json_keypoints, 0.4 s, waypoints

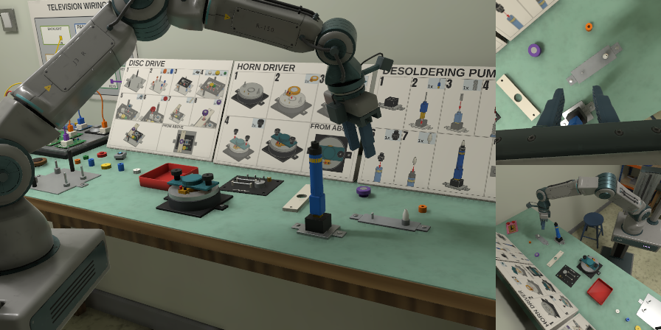R 347 -608 166, 22 -19 -96, -80 -60 -7, 39. Base. Camera -769 -611 518, 93 19 -32, 18 -98 -8
{"arm": {"points": [320.6, -585.9, 281.2, 370.6, -590.6, 168.3, 323.8, -626.0, 164.4]}, "base": [0.0, 0.0, 0.000]}

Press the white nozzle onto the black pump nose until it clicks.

{"arm": {"points": [260.2, -635.2, 164.8, 337.7, -664.4, 73.7, 302.6, -706.5, 73.9]}}
